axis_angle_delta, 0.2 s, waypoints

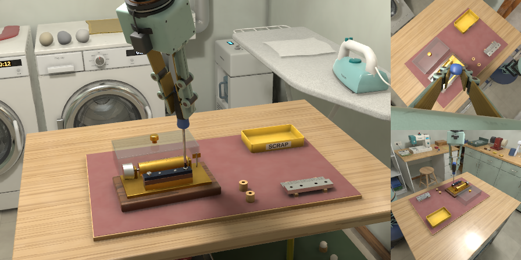R 590 -466 238, -22 -25 -94, -64 76 -5, 31. Camera 755 580 652, -17 -90 -41, -98 20 -3

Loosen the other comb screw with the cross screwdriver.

position: -0.3 0.1 -0.2; rotation: 0.03 0.04 1.00 20.2; gripper: 0.1
